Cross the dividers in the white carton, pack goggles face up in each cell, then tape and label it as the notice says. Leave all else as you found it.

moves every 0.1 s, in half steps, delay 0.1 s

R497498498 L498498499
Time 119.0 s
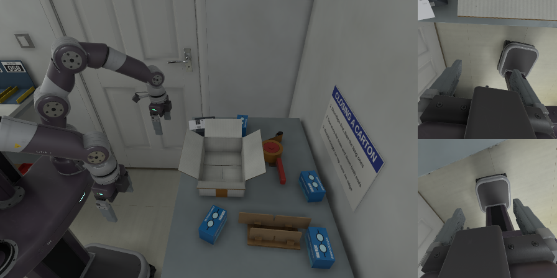C542 R431658355501600500479500402094e375568330 L447665457500600501479500402094e396572426

R498494499 L498494499
R498484499e500486500 L497484498e500486500
R497472498e500470500 L497470498e500470500
R497458498e500458500 L497456498e500458500
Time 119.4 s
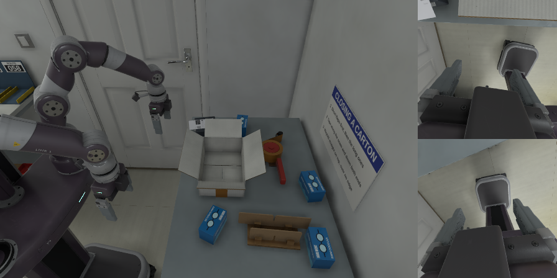C542 R431656355500600500479500402094e375568330 L447663457500600500479500402094e396571426

R497448498e498456499 L497446498e498454499
R498444499e496454499 L498444499e497454498
R498446499e498452499 L498446499e498454499
R498452499e500454500 L498452499e500454500
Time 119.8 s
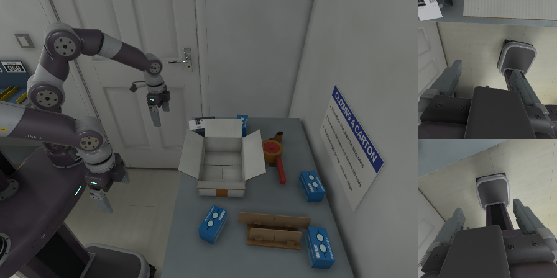C542 R431646355501600500479501402094e374559330 L447652457500600500479500402094e396562426

R497454498e500456500 L498452499e500454500
R498454499e500456500 L497454498e500454500
R498452499e500454500 L497452498e500454500
R497454498e500456500 L497454498e500454500
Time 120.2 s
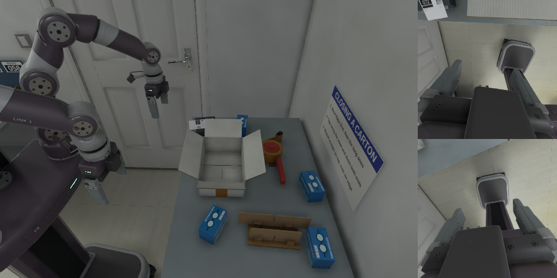C542 R431636355501600500479500402094e374549330 L447643457500600500479500402094e396552426

R497454498e498454499 L498450499e500454500
R497456498e500458500 L497454498e500456500
R498458499e500458500 L498456499e500456500
R497464498e503460502 L498464499e503458502
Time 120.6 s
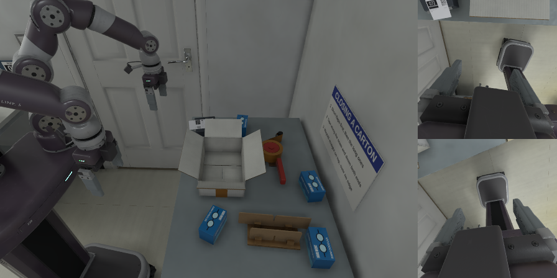C542 R431627355501600500479500402094e374539330 L447633457500600500479500402094e396543426

R497476498e504468501 L497476498e503470502
Le502486501
hold
hold
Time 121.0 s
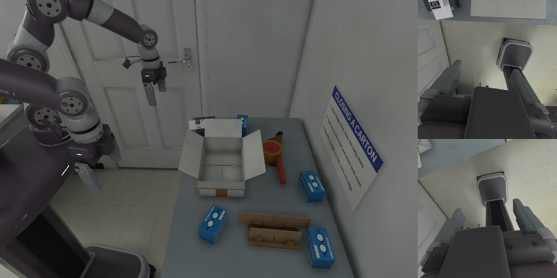C542 R431623355500600500479500402094e375533330 L447630457500600500479500402094e396537426

hold
hold
R511530516500492500500 L515514471500514500500
R524564534500482500475 L530534442500530500493
R539590548500466500500 L542546426500550500500
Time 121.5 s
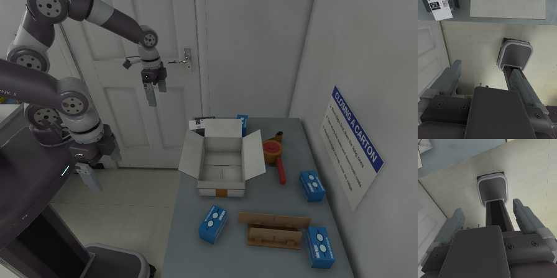C542 R431625356500600500481500402094e377534331 L448631455500600500475500403094e397537426

R544602554500452500469 L545548423500566500489
R546606558501444498500 L539544427498574499500
R543608559501440498495 L536540431498576499487
R543608559501442498500 L532536436498578499500
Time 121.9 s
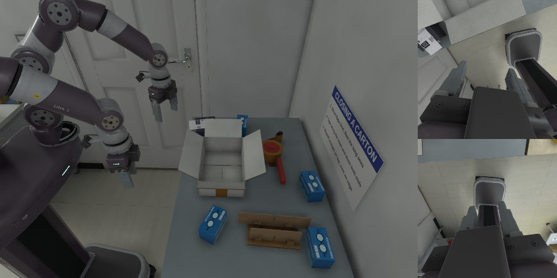C542 R441645368500600499511499401043e392545342 L458641440499600501437500422076e406541422

R541606558503448500500 L530534439500578497489
R538596552503462500500 L530534442498576499500
R532578543502476497500 L530534442498576499490
R518546526502488497500 L530532442498578499500
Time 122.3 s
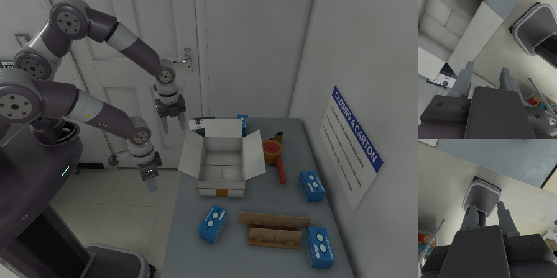C542 R449667380499600499545500411038e405564353 L465648428499600501406500466052e413546418

R505516509 L529532444500578497493
L530532442500576497500
L528534441498576499500
L532538439498576499500
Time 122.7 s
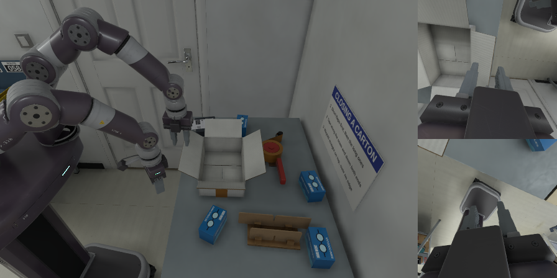C542 R452673383500600500550500413038e408570355 L472656417500600501402500521035e421551413

L535540436498576499500
L539544427498576499500
L543546422498572499500
L542546424500554497500
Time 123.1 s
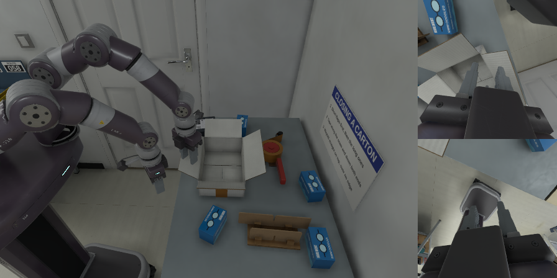C542 R452673383500600500550500413038e408570355 L480665403499600500427499569035e429560406

L536540431500534497500
L522524456500516497500
hold
L498498499498500499500
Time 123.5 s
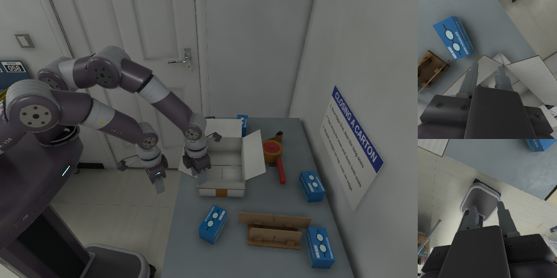C542 R452673383500600500550500413038e408570355 L488673390500600501450499587035e435570398

hold
L498498499
hold
hold
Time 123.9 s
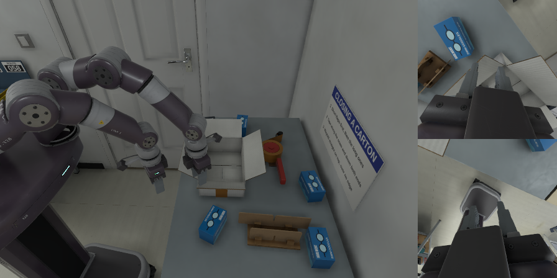C542 R452673383500600500550500413038e408570355 L488673390500600500450500587035e435570398

R497498498 L497496498
L495496496
R497496498
hold
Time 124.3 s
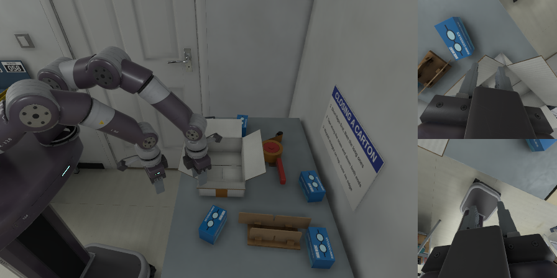C542 R452673383500600500550500413038e408570355 L488673390500600500450500587035e435570398

hold
hold
B501502498
B504508492
B509516484
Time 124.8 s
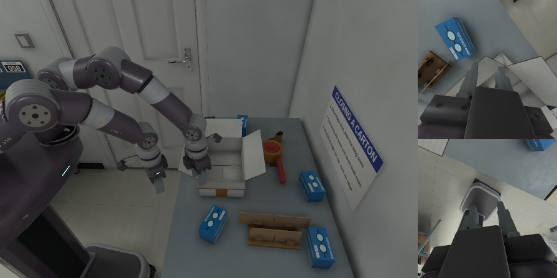C542 R452673383500600500549500413038e408569355 L488673390500600500450500587035e436570398

B514525475
B519533467
B523541459
B527547452
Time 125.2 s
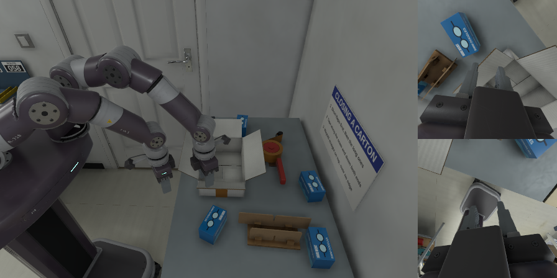C542 R460673383500600501544500410038e414570359 L496673388500600500456500590035e445570400

B531553446
B534556442
B535559440
B537561437
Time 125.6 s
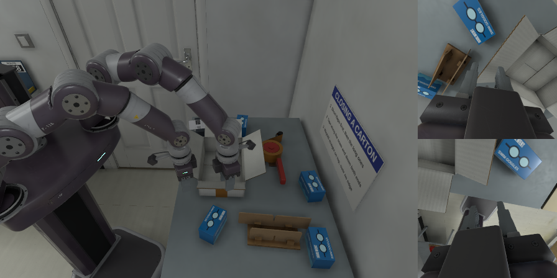C542 R478673384500600500530500404038e429570366 L515673383500600500470500595035e466570402

B537562436
B536560438
B535559439
R496498499 B533555443
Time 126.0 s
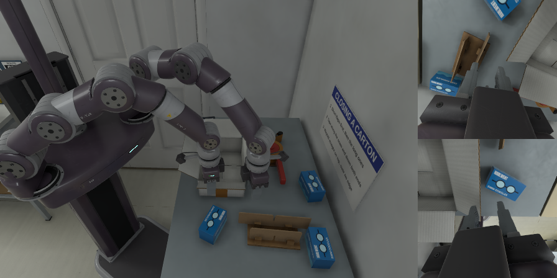C542 R500673380500600500512500401038e449569371 L536673372500600500488500599035e491570400

B531552447
B527546453
B523540459
B519533467
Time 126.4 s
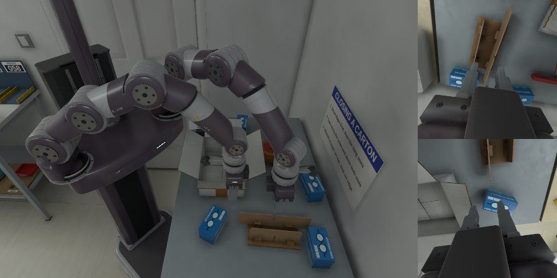C542 R518673373500600500496500400038e466569373 L552673360500600500503500600035e512570395

B514525475
B509516484
L494496501 B504507492
hold
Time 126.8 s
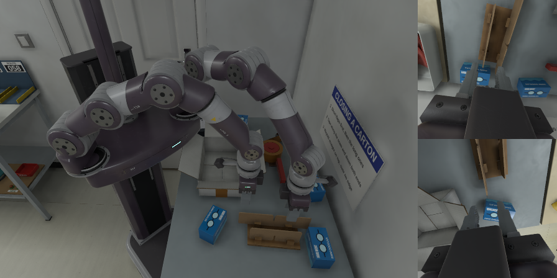C542 R527673369500600500488500401038e474569373 L560673353500600500511500599035e522570391

hold
hold
hold
hold
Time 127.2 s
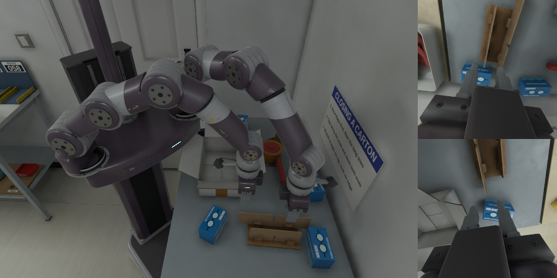C542 R526673369500600500488500401038e474569373 L559673353500600500511500599035e522570391

hold
hold
hold
R497526498 L497526500
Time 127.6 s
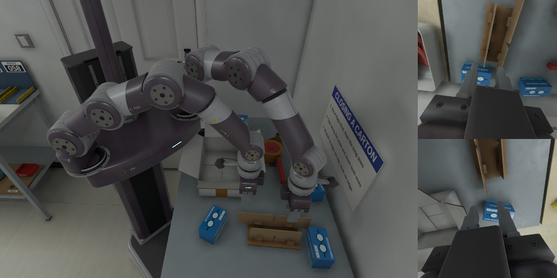C542 R527673369500600500488500401038e475569373 L560673353500600500511500599035e522570391

R500554497 L500554500
R500574497 L501574498
R501578496 L502578497
R498578496 L501578498
